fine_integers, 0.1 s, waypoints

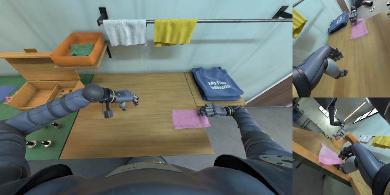R 396 -409 831, 11 73 -67, 1 67 74, 22, tips 15 28 124, 21 66 126, 4 66 126, -12 65 122, -28 67 109. L 407 72 973, 5 -9 -99, -44 89 -10, 44, tips 15 -17 124, 21 -76 125, 4 -76 125, -12 -77 121, -27 -79 109. Base. Head -3 54. Camera 122 -4 1454, 58 -3 -81, -5 -100 0
39577,-40891,83132,794,27834,12263,2248,1465,2825,12445,2109,6563,12555,420,6582,12564,-1250,6465,12174,-2751,6656,10928,40678,7159,97276,-7060,30294,-1502,4408,1496,-1732,12432,2094,-7644,12537,424,-7637,12523,-1209,-7744,12144,-2737,-7883,10919,0,0,0,-493,9512

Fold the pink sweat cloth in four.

39773,-40962,83092,583,28127,12179,2021,1510,3117,12392,2110,6396,12504,416,6620,12566,-1249,6118,12170,-2743,6313,10925,40762,7135,97265,-7162,30289,-1490,4382,1512,-1695,12432,2072,-7566,12535,420,-7630,12527,-1212,-7724,12141,-2728,-7915,10924,21,-1,2,-479,9507
